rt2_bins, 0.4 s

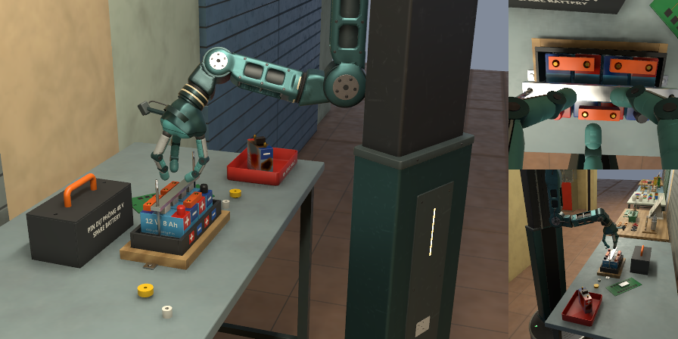R 290 271 943, 15 10 -98, 6 -99 -10, 40, tips 0 -28 152, 25 14 153, -25 14 153. Base. Camera -842 1039 1450, 71 -62 -35, -66 -75 0

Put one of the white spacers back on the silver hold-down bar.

0 68 153 123 123 135 144 185 128 128 128 128 128 128 128 128 128 128 128 128
